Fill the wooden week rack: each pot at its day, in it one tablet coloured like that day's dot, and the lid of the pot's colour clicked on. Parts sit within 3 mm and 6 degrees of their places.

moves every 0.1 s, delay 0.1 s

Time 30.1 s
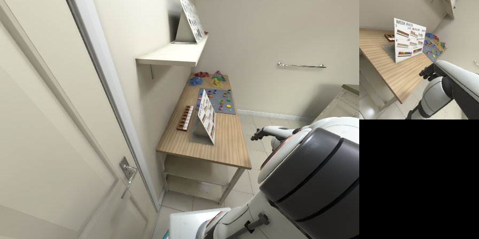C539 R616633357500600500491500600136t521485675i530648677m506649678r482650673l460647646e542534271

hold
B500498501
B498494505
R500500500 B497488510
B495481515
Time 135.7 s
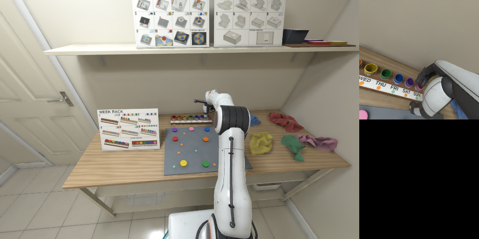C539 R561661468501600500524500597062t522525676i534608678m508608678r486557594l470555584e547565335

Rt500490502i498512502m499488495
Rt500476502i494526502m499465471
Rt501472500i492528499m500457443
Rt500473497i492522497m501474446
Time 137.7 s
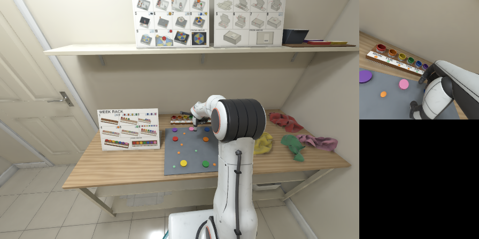C539 R536664434500600502532498595037t522526667i522607671m509562605r486557594l470555584e536545312

R471505458498504500500t502508492i502490493
R469506455499504500500t502513494i501491499
R468506455499504500500t501510497i501495500
R468506454499503501500i500497500
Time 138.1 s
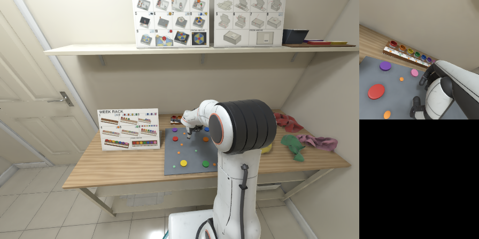C539 R523667416500600501537499593020t524536655i524594657m509562605r486557594l470555584e533540301

R469506456499503501500t499491502
R470506457498503500500t499496499i500496498m500500499r500500499l500500499
R473507462498502500500t500501500i500499500m500500501r500501500l500500501
R477509468498502501500t500504499i500499500m500500501r500501500l500500501
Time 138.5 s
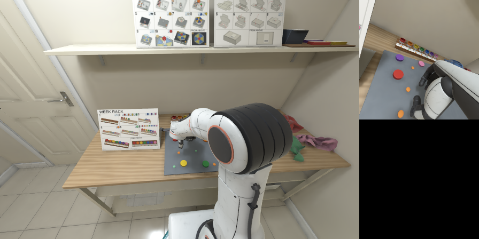C539 R510669397500600502542498591020t523535656i525591656m509562605r486557594l470555584e530537291

R484513478t501507498i501496498m500500498r500500498l501500498
R491518487t500502499i500499499m500501500r500499500l501500500
R496519494499500500500t501505499i501497499m500500499r500500498l501500498
R499514498t500500501i499503501m500500502r500500501l500500501
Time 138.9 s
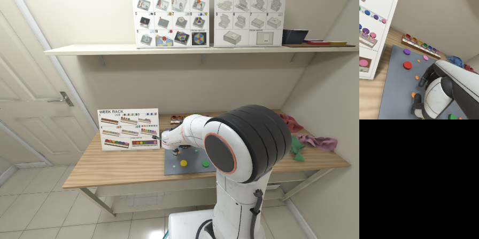C539 R502675386500600500544499590012t524542654i525588655m509562604r486557593l470555583e528537290

R500507499t500500501r500500501
R501502499
hold
hold
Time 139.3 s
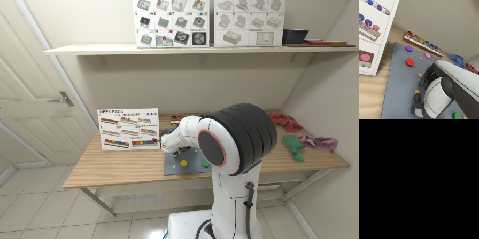C539 R502679386500600500544500590013t524542655i525591656m509562605r486557594l470555584e526538292

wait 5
R501500500
hold
hold
R501499500
hold
hold
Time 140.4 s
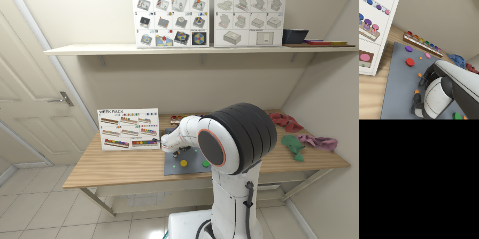C539 R502679386500600500544500590013t524542655i525591656m509562605r486557594l470555584e526538293

hold
R501501500
R502502500
R502502500
R501502500
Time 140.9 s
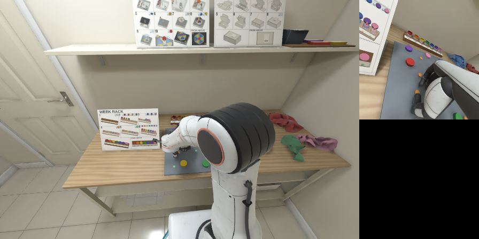C539 R502680386500600500544500590013t524542655i525591656m509562605r486557594l470555584e526538293

R501504499
R501504499
R501505499
R501505500
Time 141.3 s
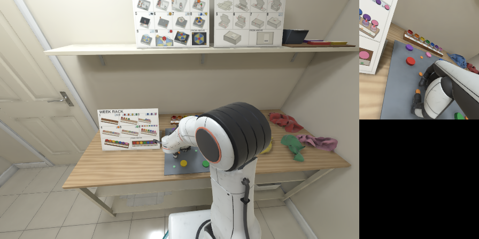C539 R502682386500600500544500590013t524542655i525591656m509562605r486557594l470555584e525539294

R501505500
R500504500
R501499499i500500501
R501499499
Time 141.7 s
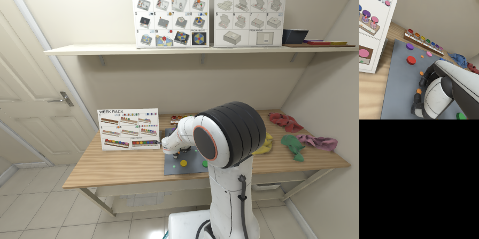C539 R502684386500600500544500590013t524542654i525591656m509562605r486557594l470555584e524539296

hold
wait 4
R500498499
R500497499
hold
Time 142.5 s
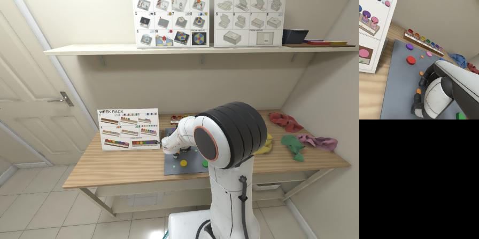C539 R502683386500600500544500590013t524542655i525591657m509562605r486557594l470555584e525539295

hold
hold
Rt500505500i500495500
hold
Rt500504500i501494500
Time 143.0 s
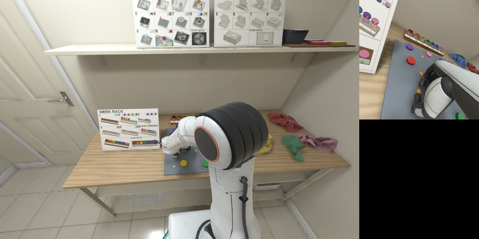C539 R502683386500600500544500590009t524545655i525589657m509562605r486557594l470555584e525539295

Rt500502500i501494500
Rt500502500i501494500
Rt500503500i500495500
Rt500503500
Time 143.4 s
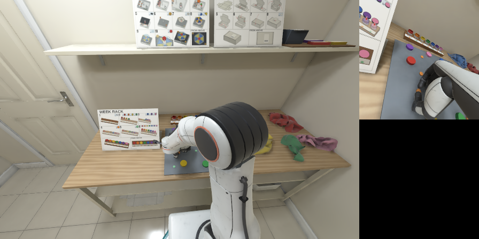C539 R502683386500600500544500590002t524548655i526582657m509561605r486557594l470555584e525539295

Rt500499499i500499499
Rt501501499i501497498m500500499r500500499l500500499
Rt501503498i501495497m500500495r500500496l501500496
Rt500503499i500497499l501501496
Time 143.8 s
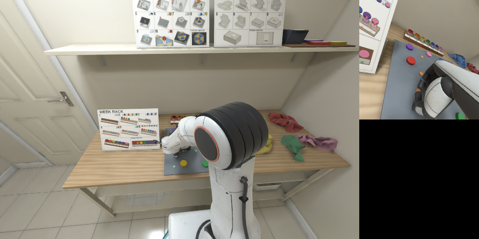C539 R502683386500600500544500590002t525548655i526580657m509561604r486557593l469555584e525539295

Rm500500495r500500496l501501496
Rm500500496r500501496l500501497
hold
Rm500501498r500502498
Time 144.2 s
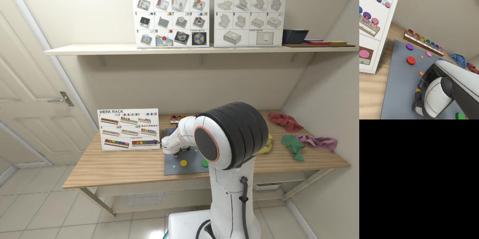C539 R502683386500600500544500590002t524548655i526580657m509562598r486557587l470557579e525539295

R501496500
R501489500
R501482503
R502478509500499500500
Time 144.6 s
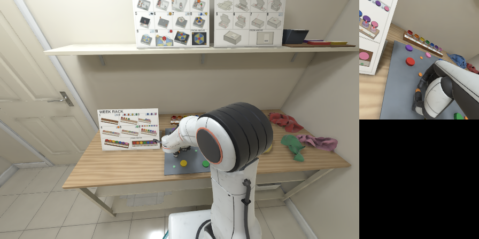C539 R502680386500600500544500590002t524548655i526580657m509563596r486559586l470557578e526539294

R503480521500497500500
R503484536500496500500
R504487546500496500500
R505488550500496500500
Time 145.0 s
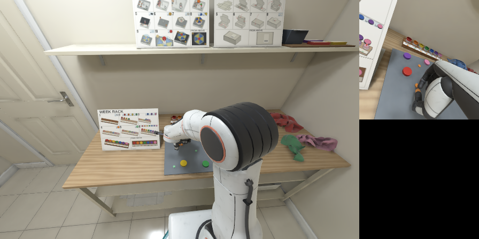C539 R503672398500600500540500592002t524548655i526580657m509563596r486559586l470557578e527538294

R505488551500495500500
R504489552501494500500i501497499m500500499r499500499l500501499
R504489552502494500500t501504498i501496498m500500498r499500498l500501498
R503489551501494500500t501505498m500500497r500501497l500501498
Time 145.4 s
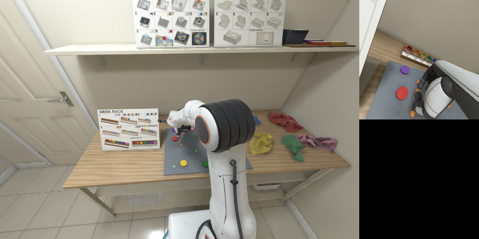C539 R505668421500600499532501595002t524548655i526580657m509563596r486559585l469557578e526543306

R501489551501494500500m500500497r500501497l501501498
R500490551502494501500
R498491551502494501500m500501498l501500499
R494492550502494500500
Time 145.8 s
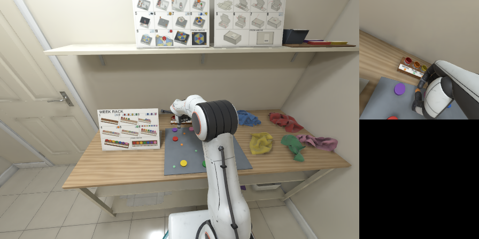C539 R505664443500600498523502597002t524548655i526580657m509563593r486560583l469559575e526551319

R490493549502494500500
R486495546502494501500
R482497543502495501500
R480500538502496500500
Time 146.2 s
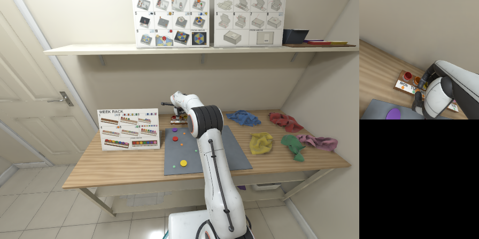C539 R500662464500600499514501599002t524548655i526580657m509564591r486560582l470558575e524563333

R480503532502497500500
R482506525
R487512517501499501500
R492518509
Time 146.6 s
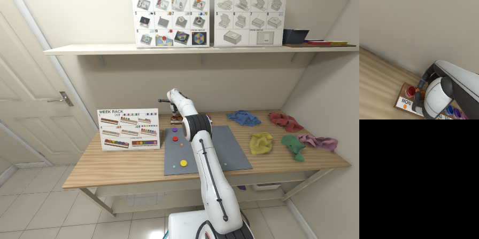C539 R492664477500600499510501599002t524548655i526580657m509564591r486560582l470558575e520580344

R497519503
R499513500t500504498r500501499
R500506499t500504499i500496499m500499501
R501502499501500500500t500503499i500497499m500499503r500500501l500499501
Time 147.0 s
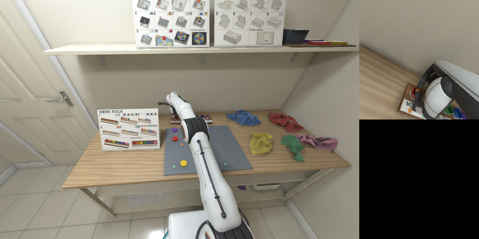C539 R491671479500600499510501600002t524548655i526580657m509564591r486560582l470558575e519586347

Rm500499503r500499503l500499502
Rm500500503
Rl501500502
hold
hold
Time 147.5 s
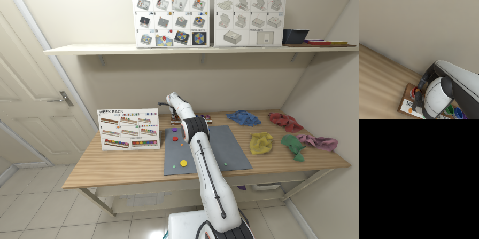C539 R491672479500600500510500600002t524548655i526580658m509562595r486559585l469557577e519586347

hold
R500498499500501500500t500502499i500498499
Rt500501500i500499500
R501499499500501500500t500499500i500501500
R501499499500502500500t500498500i500502500
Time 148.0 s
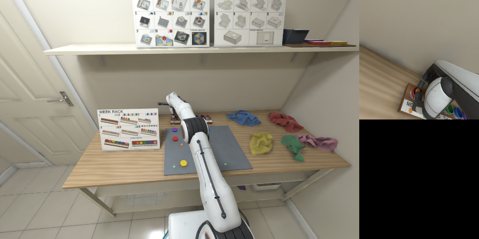C539 R491672479500600500511500599002t524548655i526580658m509563595r486559585l470557578e519586347

Rt500497500i500504500
R500498499500501500500t500492500i499510499m500500503r500500503l500499502
R501492499500501500500t500494500r500500504l501498504
R502485497t500498500m500499508r499501504l500499505
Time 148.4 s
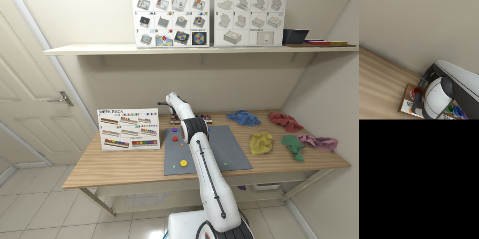C539 R491671479500600500513500599011t524543655i525588657m509563597r486559587l469557579e518587347

R506481491500501500500r499500503l501499503
R511481483500502500500m499500505r500500503l500500503
R518485475500502500500r500499502
R522491468500502500500r500499502
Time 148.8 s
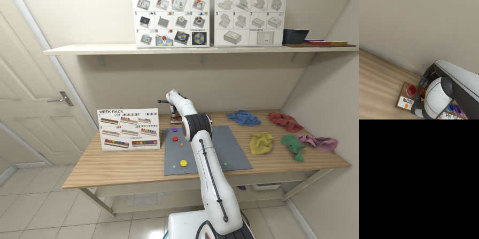C539 R494664474500600500515500599013t524542655i525591657m509562604r486559591l470555584e519579343

R523496461500504500500m500500501
R522498456499505500500r500499501
R518502452499506500500r500499501
R514506448499506499500
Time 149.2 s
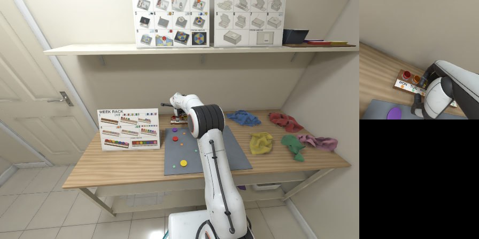C539 R503662457500600501521499598013t524542655i525592657m509562605r486558593l469556584e524561331

R508508445499506499500
R505509446499506500500
R504510445498506500500
R502509446498505499500
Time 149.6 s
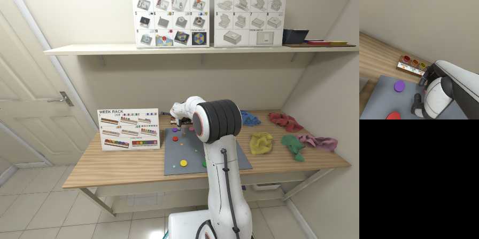C539 R506666434499600502530499595013t524542655i525592657m509562605r486557594l469556584e526549316

R502508447498504499500
R502508451499504499500
R502509460499503500500
R501512469498502500500
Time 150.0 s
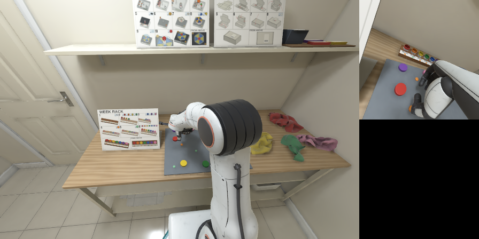C539 R507670412500600502536498593013t524542655i525592657m509562605r486557594l469556584e527541303

R502517480
R501520490
R500517495
R500510499
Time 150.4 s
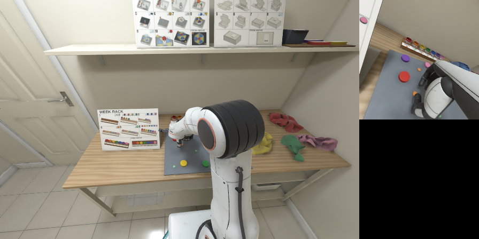C539 R507677405500600500537500593013t524542655i525592657m509562605r486557594l469556584e527541301

hold
R501501500
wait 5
R501502499t500505500i500495500
R501506499
